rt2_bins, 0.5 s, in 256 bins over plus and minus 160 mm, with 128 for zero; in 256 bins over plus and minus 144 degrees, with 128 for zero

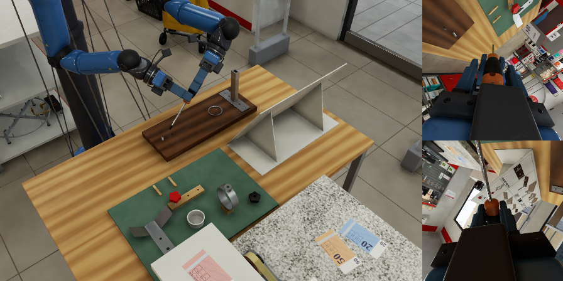R 554 -231 243, 90 4 -44, -35 68 -65, 29. L 565 -204 264, -26 -73 -63, 35 -68 65, 56. Base. Camera 1000 -1132 1073, -26 64 -72, 93 37 -1

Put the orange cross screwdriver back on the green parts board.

0 128 128 128 128 128 128 251 131 137 136 128 128 128 87 128 128 128
